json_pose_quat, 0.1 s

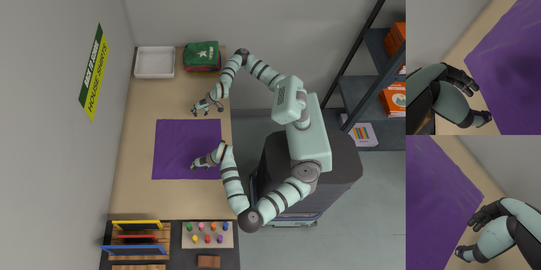R 570 -182 877, 1 1 -100, 100 0 1, 36, tips 12 15 104, 18 63 106, 4 63 105. L 569 125 877, 1 0 -100, -100 -2 -1, 36, tips 12 -15 104, 18 -63 105, 3 -64 105. Base. Camera 543 697 2129, 1 -52 -86, -100 0 -1
{"right": {"position": [0.570, -0.182, 0.877], "rotation": [0.001, 0.706, 0.708, 0.005], "gripper": 0.036, "thumb": [0.012, 0.015, 0.104], "index": [0.018, 0.063, 0.106], "middle": [0.004, 0.063, 0.105]}, "left": {"position": [0.569, 0.125, 0.877], "rotation": [0.004, -0.714, 0.700, -0.003], "gripper": 0.036, "thumb": [0.012, -0.015, 0.104], "index": [0.018, -0.063, 0.105], "middle": [0.003, -0.064, 0.105]}, "base": [0.000, 0.000, 0.000]}

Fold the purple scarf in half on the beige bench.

{"right": {"position": [0.534, -0.182, 0.878], "rotation": [-0.002, 0.706, 0.708, 0.002]}, "left": {"position": [0.534, 0.124, 0.877], "rotation": [0.001, -0.710, 0.704, 0.000]}}
